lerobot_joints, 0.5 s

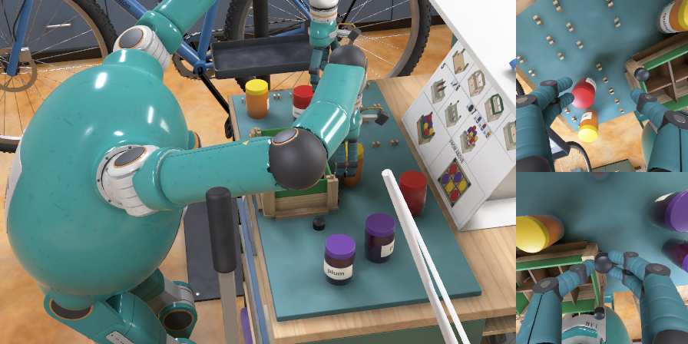R joints 132 64 -88 105 -66 88 -18, 464 -127 1023, 0 0 -100, -8 -100 0, 15, tips 0 -16 144, 12 16 146, -12 16 146. L joints 133 69 -86 100 -65 94 -60, 481 171 1059, 0 0 -100, -50 -87 0, 76, tips 0 47 146, 12 -46 147, -12 -46 147. Torso joints 411. Base. Camera 177 -1278 1935, 8 78 -62, 99 -13 -4
{"right_j1.pos": 132.1, "right_j2.pos": 64.3, "right_j3.pos": -87.7, "right_j4.pos": 105.1, "right_j5.pos": -65.7, "right_j6.pos": 87.9, "right_j7.pos": -18.2, "right_grip.pos": 12, "right_thumb_x.pos": 0.0, "right_thumb_y.pos": -16.0, "right_thumb_z.pos": 144.3, "right_index_x.pos": 11.5, "right_index_y.pos": 16.0, "right_index_z.pos": 146.1, "right_middle_x.pos": -11.5, "right_middle_y.pos": 15.5, "right_middle_z.pos": 146.2, "left_j1.pos": 133.1, "left_j2.pos": 69.2, "left_j3.pos": -86.2, "left_j4.pos": 100.4, "left_j5.pos": -64.8, "left_j6.pos": 93.7, "left_j7.pos": -60.2, "left_grip.pos": 60, "left_thumb_x.pos": 0.0, "left_thumb_y.pos": 46.9, "left_thumb_z.pos": 145.5, "left_index_x.pos": 11.5, "left_index_y.pos": -46.0, "left_index_z.pos": 146.5, "left_middle_x.pos": -11.5, "left_middle_y.pos": -45.6, "left_middle_z.pos": 146.7, "t1.pos": 411.2, "forward.pos": 0.0, "left.pos": 0.0, "turn_left.pos": 0.0}

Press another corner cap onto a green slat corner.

{"right_j1.pos": 130.0, "right_j2.pos": 60.9, "right_j3.pos": -84.5, "right_j4.pos": 107.6, "right_j5.pos": -67.4, "right_j6.pos": 87.6, "right_j7.pos": -44.9, "right_grip.pos": 0, "right_thumb_x.pos": 0.0, "right_thumb_y.pos": 10.5, "right_thumb_z.pos": 130.4, "right_index_x.pos": 11.5, "right_index_y.pos": -5.3, "right_index_z.pos": 136.7, "right_middle_x.pos": -11.5, "right_middle_y.pos": -5.8, "right_middle_z.pos": 136.7, "left_j1.pos": 129.9, "left_j2.pos": 73.5, "left_j3.pos": -86.6, "left_j4.pos": 96.6, "left_j5.pos": -67.5, "left_j6.pos": 94.5, "left_j7.pos": -68.8, "left_grip.pos": 61, "left_thumb_x.pos": 0.0, "left_thumb_y.pos": 47.9, "left_thumb_z.pos": 145.3, "left_index_x.pos": 11.5, "left_index_y.pos": -46.6, "left_index_z.pos": 146.5, "left_middle_x.pos": -11.5, "left_middle_y.pos": -46.9, "left_middle_z.pos": 146.4, "t1.pos": 410.6, "forward.pos": -0.1, "left.pos": 0.2, "turn_left.pos": 0.0}
